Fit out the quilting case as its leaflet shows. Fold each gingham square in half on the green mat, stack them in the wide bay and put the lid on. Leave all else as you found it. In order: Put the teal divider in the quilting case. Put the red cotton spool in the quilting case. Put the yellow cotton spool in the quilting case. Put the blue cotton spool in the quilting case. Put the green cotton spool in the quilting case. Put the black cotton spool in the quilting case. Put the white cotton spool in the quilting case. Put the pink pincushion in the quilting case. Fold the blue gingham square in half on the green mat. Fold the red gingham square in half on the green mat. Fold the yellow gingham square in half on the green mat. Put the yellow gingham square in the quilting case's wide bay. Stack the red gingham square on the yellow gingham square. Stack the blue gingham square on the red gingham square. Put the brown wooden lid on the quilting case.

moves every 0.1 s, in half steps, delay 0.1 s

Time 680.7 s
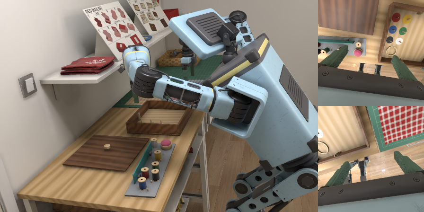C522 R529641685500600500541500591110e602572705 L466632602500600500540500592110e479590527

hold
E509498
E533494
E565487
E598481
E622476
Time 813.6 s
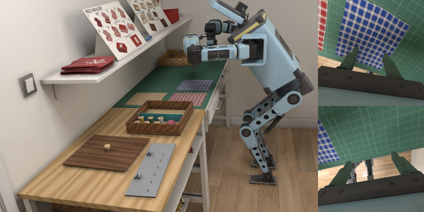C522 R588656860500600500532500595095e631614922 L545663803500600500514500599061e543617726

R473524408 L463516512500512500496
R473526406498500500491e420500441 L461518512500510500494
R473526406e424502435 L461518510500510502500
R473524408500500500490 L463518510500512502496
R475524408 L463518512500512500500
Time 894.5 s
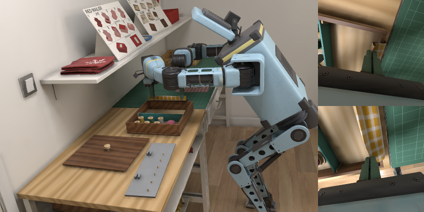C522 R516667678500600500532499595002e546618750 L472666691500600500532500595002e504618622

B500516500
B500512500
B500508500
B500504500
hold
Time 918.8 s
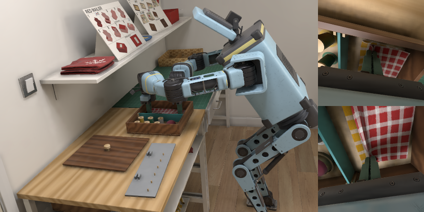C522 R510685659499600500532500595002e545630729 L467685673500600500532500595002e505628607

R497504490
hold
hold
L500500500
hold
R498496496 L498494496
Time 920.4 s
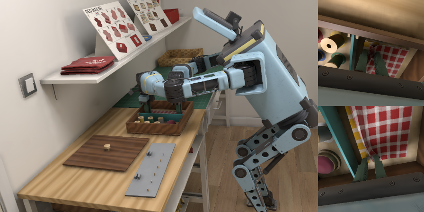C522 R509684656500600500532500595018e545633724 L465683668500600500531500595018e505627603

hold
hold
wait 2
R500492500500500500504 L500494500500500500503
R500486500500498500507 L500488502500500500506
R500484502 L500484502
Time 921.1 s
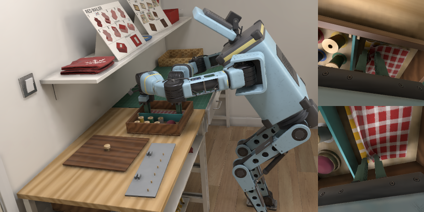C522 R509683656500600500532500595020e545633724 L465683668500600500531500595021e505627603

R500484502e500500500 L502484502500500500503
R503478508e501500508 L505478508
R507472515500500500507 L507472513500500500504
R510462523 L512462523
R512456525e495462533 L514456527500500500503
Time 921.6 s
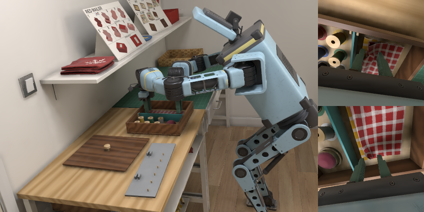C522 R510677658500600500531500595032e545632726 L466677670500600500531500595031e505624604

R512462521e494458529 L512462523
R509474517 L507474513
R505486508 L505486508
R500496502500500500503
hold
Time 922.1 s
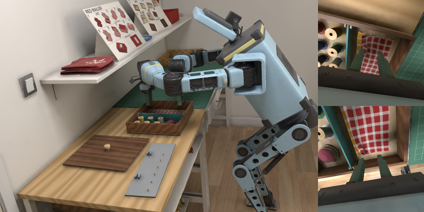C522 R512669663500600500531500595032e544625732 L468669675500600500531500595034e505620607

hold
R500500500
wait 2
R500512506 L504514506
R503526510500500500504 L509526511500500500504
R503538516 L515538515
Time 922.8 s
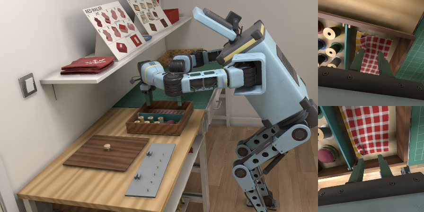C522 R512671663500600500531500595035e544626732 L469671676500600500531500595034e505621607

R503542518500500500505 L517544517
R503536516 L515538515
R501528512 L511530511
R500524506 L506524505
R500526502 L502524502500500500503
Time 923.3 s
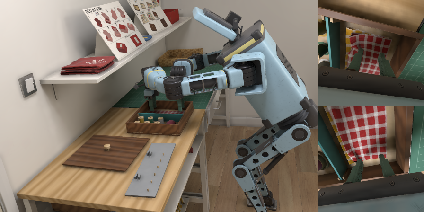C522 R513680667500600500531500595040e545632737 L473680679500600500531500595038e505626609

R500526500 L500524500
R500524498 L498522500
R497514492 L498514494
R495504486 L495506486
R495502484 L494502480
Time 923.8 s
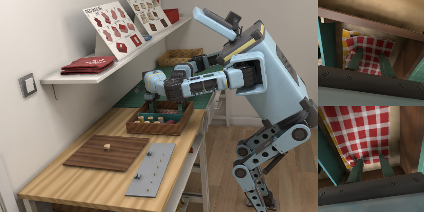C522 R513686666500600500531500595040e546635736 L472685679500600500532500595041e505629609

R495502482 L495500482
R495502482 L495500482
R495500484 L495502482
R495504484 L495504482
R495506482 L493506485
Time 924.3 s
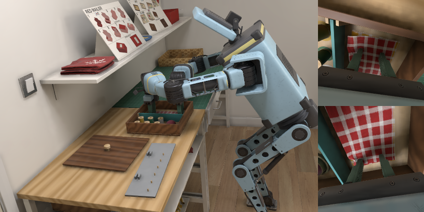C522 R511686662500600500531500595040e546635731 L471686674500600500531500595041e505629605

R495506490 L495506490
R498504496
R500504500 L500504500
R500504500
L500502500
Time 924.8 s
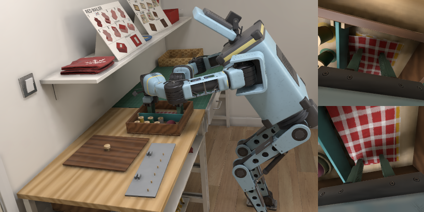C522 R511687660500600500531500595040e546636729 L470687672500600500532500595041e505630603

L500502500500500500497
hold
hold
hold
R500488500e498486502 L500488500
R500474500 L500474500
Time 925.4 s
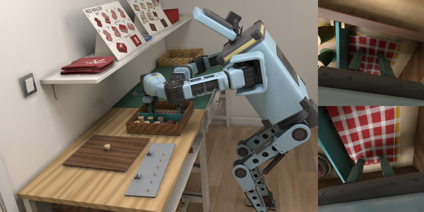C522 R511687660500600500531500595040e546636729 L470687672500600500532500595038e505630603

R500466500 L500466502500500500503
R502468502500500500497 L502468502500500500500
R503468508 L501468508
R503468518 L501468516500500500494
R504462526 L506462526
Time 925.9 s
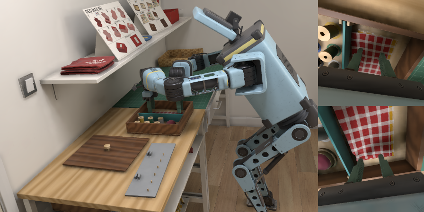C522 R511678661500600500531500595037e545631730 L470678673500600500531500595041e505626604

R504456530500500500497 L506456530500500500494
R506462526 L504460526
R503474518 L503474518
R501486508 L503486508
hold
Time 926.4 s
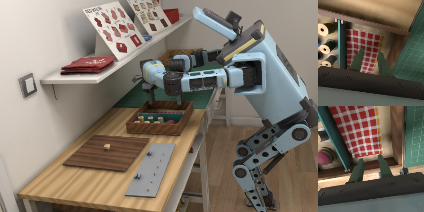C522 R512669667499600500531500595034e545627736 L472669679500600500531500595034e505621609

L500500500
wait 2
B500499500
B500496500
B500494500
B500492500
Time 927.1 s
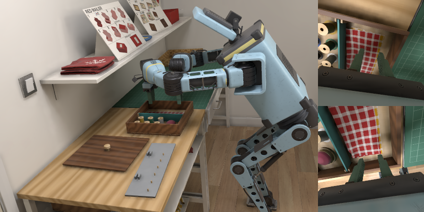C522 R512669668500600500531500595034e545627737 L472669680500600500531500595034e505621610

B500489500
B500487500
B500485500
B500483500
B500480500
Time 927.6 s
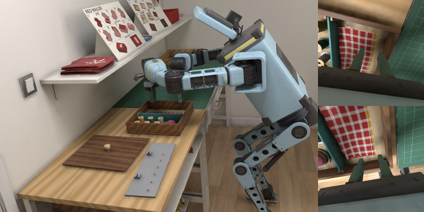C522 R514669674500600500531500595034e547627743 L474669686500600500531500595034e507621616

B500478500
B499477500
B499475500
B500473500
B500471500
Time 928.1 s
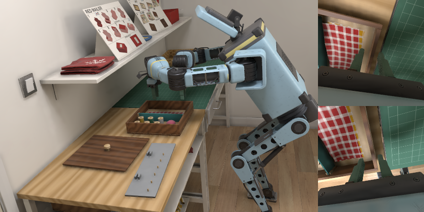C522 R518669685500600500531500595034e551627754 L478669697500600500531500595034e511621628

R500500502 B500469500
B500468500
B500467500
B500465500
B500464500
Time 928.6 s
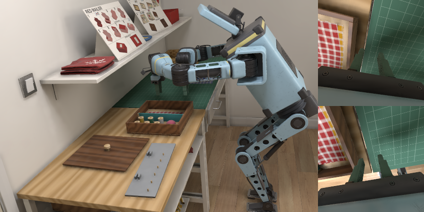C522 R524669701500600500531500595034e556627770 L483669713500600500531500595034e516621644

B499463501
B499462501
B500462500
B500461500
B500460500
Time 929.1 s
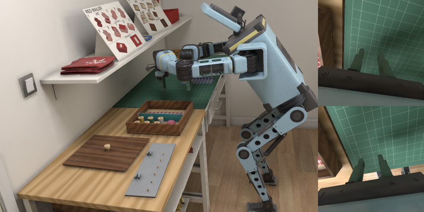C522 R530669721500600500531500595034e563627790 L490669732500600500531500595034e523621663

B500460500
B500460500
B499460500
B499460500
B500460500
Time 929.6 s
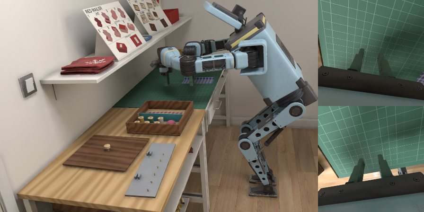C522 R537669741500600500531500595034e570627810 L497669753500600500531500595034e530621684

B500461500
B500462500
B500462500
B500463500
B499464500
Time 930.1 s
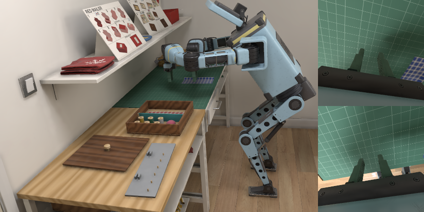C522 R544669762500600500531500595034e576627831 L503669774500600500531500595034e536621704

B499465500
B500466500
B500467500
B500468500
B500470501
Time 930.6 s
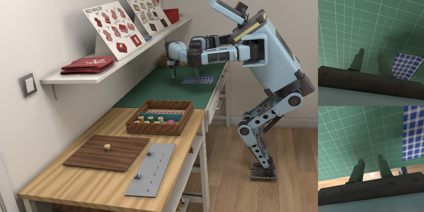C522 R550669780500600500531500595034e582627849 L510669792500600500531500595034e543621722

B500472501
B500474500
B500476500
B500478500
B499480500
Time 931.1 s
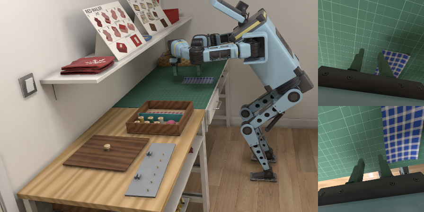C522 R555669794500600500531500595034e587627863 L514669806500600500531500595034e547621736

B499482500
B500484500
B500486500
B500489500
B500491500
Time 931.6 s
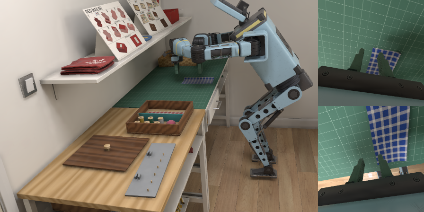C522 R558669803500600500531500595034e590627872 L517669815500600500531500595034e551621745

B500493500
B500496500
hold
hold
R511508509 L511508509
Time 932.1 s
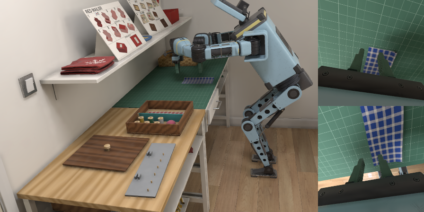C522 R559669806500600500531500595034e591627875 L518669818500600500531500595034e551621748

R524514522 L522514524
R537522535 L533522538
R543526541 L537526541
R545528543 L539528543
R545528541 L539528543
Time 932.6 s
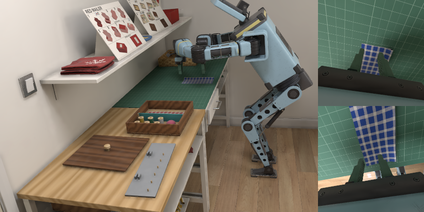C522 R566673813499600500530500595034e593631884 L525673825500600500531500595034e552623753

R545528541 L541528543
R543526541 L539526543
R537522533e517512541 L531522536
R526516524e512504527 L522516524
R513508511 L511508511
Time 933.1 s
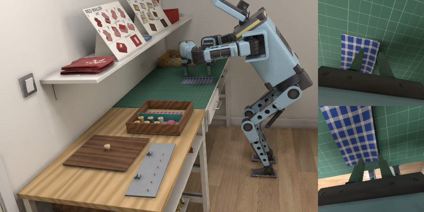C522 R578680823499600500531500595034e598637897 L535680836499600500531500595034e553627761

hold
hold
hold
R500506502 L500504502
R502512506 L502512506
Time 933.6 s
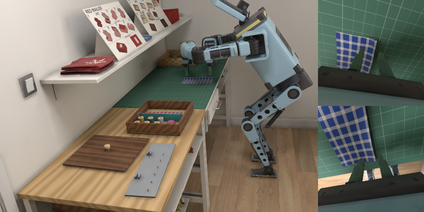C522 R579682825500600500531500595034e599637899 L536681838500600500531500595034e553628762

R503516508 L503518508
R503518510 L503520510
R503518508 L503516510
R502514506 L502514506
R500514502 L500514502
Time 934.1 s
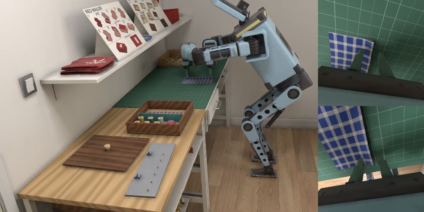C522 R580686827500600500530500595034e600640901 L537686840500600500531500595034e554630764

R500514500 L500514500
R500516500 L500514500
R500514500500502500495 L500514500500500500495
R500510498 L500510498
R498504496500500500492 L500504496500500500496
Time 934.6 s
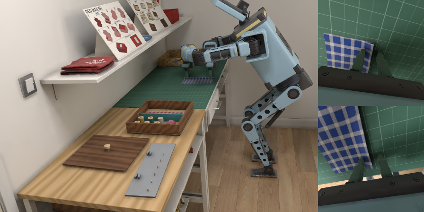C522 R580690827500600500531500595029e601642901 L537689840500600500531500595029e554631765

R498500496500500500496 L498500496
R500498496500500500495 L498500496500500500496
R500500496 L498500496
R498500496500500500496 L500500494500500500496
R498500496 L500500494
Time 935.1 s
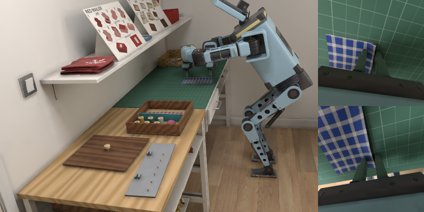C522 R580690826500600500531500595017e600642900 L537690839500600500531500595017e554632764

R500500494500500500495 L498500496500500500495
R500500496 L498500496
R498500496500500500497 L500500496500500500497
R498500496 L500500496
R498500496 L498500496
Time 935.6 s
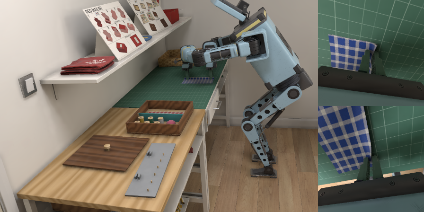C522 R579690825500600500531500595009e600642899 L536690838500600500531500595008e554632762

R498500496 L498500496
R500500494500500500497 L500500496500500500497
R500500494 L500500494
R500500496500500500497 L498500494500500500497
hold
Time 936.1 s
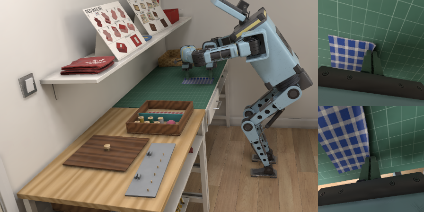C522 R579690823500600500531500595002e599642898 L536690836500600500531500595002e554632761

hold
hold
R500490500 L500490500
R500480498 L500480500
R500470498 L502470498
R500464498 L502464498
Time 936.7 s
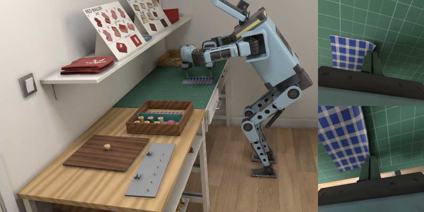C522 R579688823500600500531500595002e599641897 L536688836499600500531500595002e553631761

R500462498 L500460498
R502462498e492472499 L500462498
R502462498e490458501 L502462498
R502462498e490448501 L502462498
R502462498 L500462498
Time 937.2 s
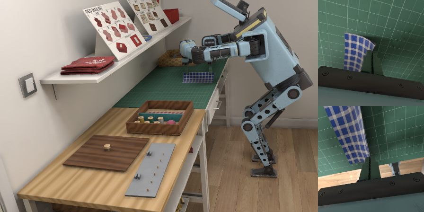C522 R579678823500600500531500595002e597634897 L536677835500600500531500595002e553626760

R500462498 L500462498
R500464498 L500464500
R500464498e496464496 L500464498
R502470500e498456502 L502470498
R500480500e500466504 L500480498
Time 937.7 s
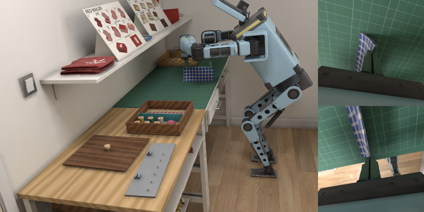C522 R579667822500600500531500595002e596625896 L536667835500600500531500595002e552621760

R492494497 L492494497
R483506493 L483506493
R475512492 L475512494
R471512494 L470510496
R470506500 L470506500
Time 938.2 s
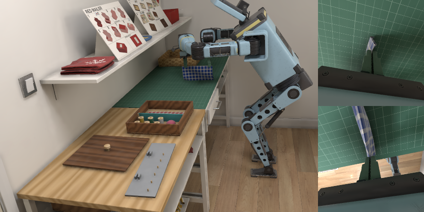C522 R576666821500600500531500595002e595621895 L533666834500600500531500595002e552620760

R470502504 L470504504
R470500504 L470502506
R470502504 L470500506
R470500504 L470500504
R472500504 L472500504
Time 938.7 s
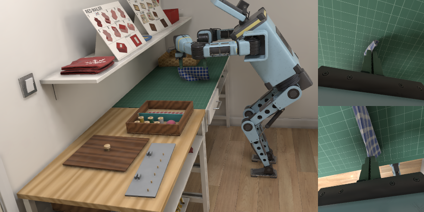C522 R568667822500600500531500595002e594621893 L525667835500600500531500595002e553620763

R482500503 L482500503
hold
hold
hold
hold
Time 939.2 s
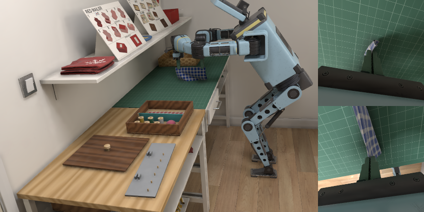C522 R564667822500600500531500595002e594621893 L521667835500600500531500595002e553619765

B500502500
B500504500
B500506500
B500509500
B500511500
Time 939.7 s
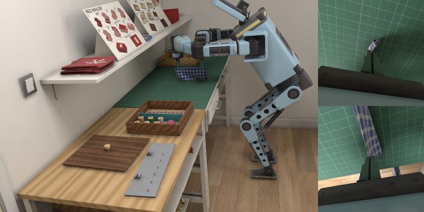C522 R564667820500600500531500595002e594621891 L520667833500600500531500595002e553619764

B500513500
B500515500
B500518500
B501520500
B501521500
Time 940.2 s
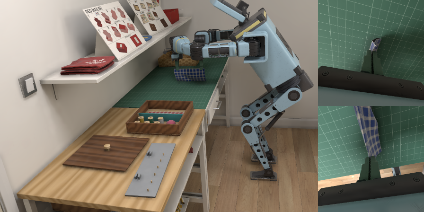C522 R561667813500600500531500595002e591621884 L518667825500600500531500595002e550619757

B500523500
B500525500
B500526500
B500528500
B500530500
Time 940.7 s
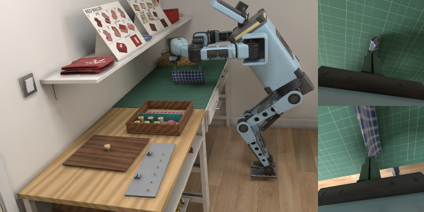C522 R557667800500600500531500595002e587621872 L513667813500600500531500595002e546619744

B501532500
B501533501
B500534501
B500535500
B500536500
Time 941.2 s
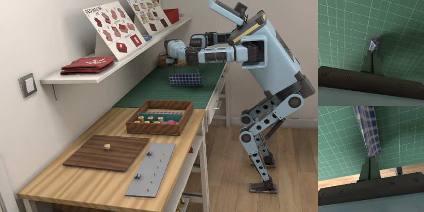C522 R551667783500600500531500595002e581621855 L508667795500600500531500595002e541619728

B501537500
B501537500
B500538500
B500539500
B500540500
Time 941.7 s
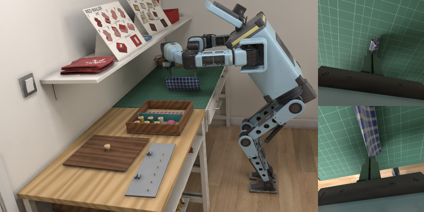C522 R544667763500600500531500595002e575621836 L501667776500600500531500595002e534619708

B501540500
B501540500
B501540500
B500540500
B500540500
